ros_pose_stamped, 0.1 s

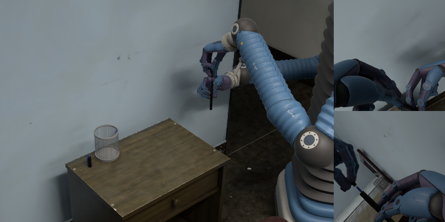R 589 -9 584, 9 100 1, 100 -9 0, 6, tips 16 31 144, 24 52 142, 6 52 142, -10 36 58. L 587 -4 674, 6 -4 -100, -81 59 -8, 0, tips 17 -39 144, 23 -54 142, 6 -54 142, -8 -32 71. Camera 628 1658 1560, 6 -84 -54, -100 -9 2
right_pose: {position: {x: 0.5887, y: -0.0092, z: 0.5835}, orientation: {x: -0.518, y: -0.477, z: -0.523, w: 0.480}}
right_gripper: {position: 0.0059}
right_thumb: {thumb_x: 0.0155, thumb_y: 0.0313, thumb_z: 0.1444}
right_index: {index_x: 0.0245, index_y: 0.0524, index_z: 0.1424}
right_middle: {middle_x: 0.0062, middle_y: 0.0520, middle_z: 0.1420}
right_ring: {ring_x: -0.0096, ring_y: 0.0358, ring_z: 0.0579}
left_pose: {position: {x: 0.5865, y: -0.0043, z: 0.6737}, orientation: {x: -0.453, y: 0.890, z: -0.034, w: 0.019}}
left_gripper: {position: 0.0000}
left_thumb: {thumb_x: 0.0168, thumb_y: -0.0392, thumb_z: 0.1439}
left_index: {index_x: 0.0233, index_y: -0.0539, index_z: 0.1422}
left_middle: {middle_x: 0.0062, middle_y: -0.0539, middle_z: 0.1422}
left_ring: {ring_x: -0.0083, ring_y: -0.0318, ring_z: 0.0708}

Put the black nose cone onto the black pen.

right_pose: {position: {x: 0.5887, y: -0.0091, z: 0.5835}, orientation: {x: -0.519, y: -0.477, z: -0.523, w: 0.479}}
right_gripper: {position: 0.0000}
right_thumb: {thumb_x: 0.0169, thumb_y: 0.0464, thumb_z: 0.1433}
right_index: {index_x: 0.0220, index_y: 0.0434, index_z: 0.1392}
right_middle: {middle_x: 0.0054, middle_y: 0.0434, middle_z: 0.1374}
right_ring: {ring_x: -0.0096, ring_y: 0.0359, ring_z: 0.0579}
left_pose: {position: {x: 0.5858, y: -0.0040, z: 0.6731}, orientation: {x: -0.453, y: 0.891, z: -0.031, w: 0.017}}
left_thumb: {thumb_x: 0.0170, thumb_y: -0.0413, thumb_z: 0.1437}
left_index: {index_x: 0.0239, index_y: -0.0538, index_z: 0.1418}
left_middle: {middle_x: 0.0063, middle_y: -0.0537, middle_z: 0.1418}
left_ring: {ring_x: -0.0083, ring_y: -0.0318, ring_z: 0.0712}
